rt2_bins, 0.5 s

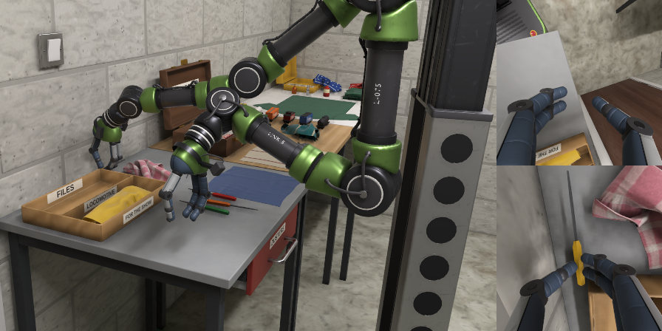R 785 -249 840, 14 -4 -99, -96 25 -15, 5, tips 0 -11 146, 12 11 147, -12 11 147. L 435 213 925, 12 18 -98, 56 80 21, 36, tips 0 27 146, 12 -26 147, -12 -26 147. Base. Camera 202 1188 1381, 9 -94 -33, -99 -12 5

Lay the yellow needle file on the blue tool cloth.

0 117 128 152 130 130 129 255 128 128 128 128 128 128 128 128 128 138 127 123 120 128 148 209 128 122 128 128 134 127 128 134 128 128 128 128
